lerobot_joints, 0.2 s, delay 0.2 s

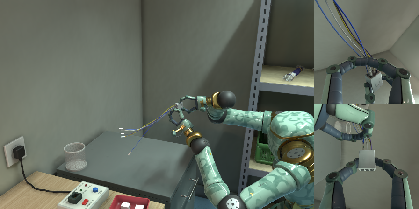R joints 103 12 -54 114 17 -103 49, 497 21 310, 98 10 -17, 15 17 97, 14, tips 0 -12 96, 0 13 95. L joints 77 37 -55 114 -47 -37 -72, 531 48 298, 70 -36 62, -49 38 78, 0, tips 0 5 85, 0 -3 85. Torso joints 131. Camera 379 1049 689, 19 -92 -34, -98 -20 1
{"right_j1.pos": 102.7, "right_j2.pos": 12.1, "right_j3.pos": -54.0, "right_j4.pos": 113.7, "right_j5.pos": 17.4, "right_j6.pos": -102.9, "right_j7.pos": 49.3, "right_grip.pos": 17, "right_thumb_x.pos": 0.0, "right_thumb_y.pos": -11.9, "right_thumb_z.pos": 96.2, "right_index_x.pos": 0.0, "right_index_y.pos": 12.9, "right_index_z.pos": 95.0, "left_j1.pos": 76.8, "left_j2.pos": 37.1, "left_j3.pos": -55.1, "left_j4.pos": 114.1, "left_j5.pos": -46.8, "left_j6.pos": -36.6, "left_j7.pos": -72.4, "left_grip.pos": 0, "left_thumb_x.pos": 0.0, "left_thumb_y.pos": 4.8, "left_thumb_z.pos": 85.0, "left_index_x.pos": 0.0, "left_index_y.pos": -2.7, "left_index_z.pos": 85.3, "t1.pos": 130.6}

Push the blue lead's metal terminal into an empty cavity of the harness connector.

{"right_j1.pos": 102.7, "right_j2.pos": 12.1, "right_j3.pos": -54.0, "right_j4.pos": 113.7, "right_j5.pos": 17.4, "right_j6.pos": -102.9, "right_j7.pos": 49.3, "right_grip.pos": 0, "right_thumb_x.pos": 0.0, "right_thumb_y.pos": 20.1, "right_thumb_z.pos": 71.2, "right_index_x.pos": 0.0, "right_index_y.pos": -26.1, "right_index_z.pos": 56.0, "left_j1.pos": 77.2, "left_j2.pos": 36.7, "left_j3.pos": -55.4, "left_j4.pos": 114.6, "left_j5.pos": -46.0, "left_j6.pos": -37.3, "left_j7.pos": -73.3, "left_grip.pos": 0, "left_thumb_x.pos": 0.0, "left_thumb_y.pos": 1.7, "left_thumb_z.pos": 82.9, "left_index_x.pos": 0.0, "left_index_y.pos": 2.3, "left_index_z.pos": 82.2, "t1.pos": 130.6}
